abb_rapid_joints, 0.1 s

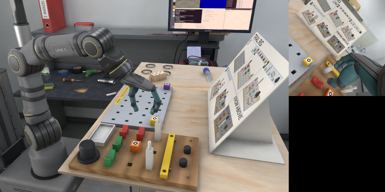R joints 32 -12 17 92 16 63 -19, 445 -37 117, 3 1 -100, 100 3 3, 34, tips 13 16 104, 18 63 105, 4 63 105. Torso joints 509. Base. Camera 576 -590 438, -21 87 -44, 97 23 -1
MoveAbsJ [32.5,-12.5,16.8,91.8,16.0,63.4,-18.8], vmax, fine, tool0;
g_MoveTo 34.3;
Set_thumb [12.9,15.9,104.4];
Set_index [17.6,62.7,105.3];
Set_middle [3.6,62.8,105.3];
Set_torso [509.3];
Set_base [0.0,0.0,0.0];

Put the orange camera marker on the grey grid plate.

MoveAbsJ [34.0,-12.0,10.4,98.0,19.6,60.1,-29.1], vmax, fine, tool0;
g_MoveTo 34.2;
Set_thumb [13.2,16.4,104.4];
Set_index [17.5,62.1,105.3];
Set_middle [3.6,62.9,105.3];
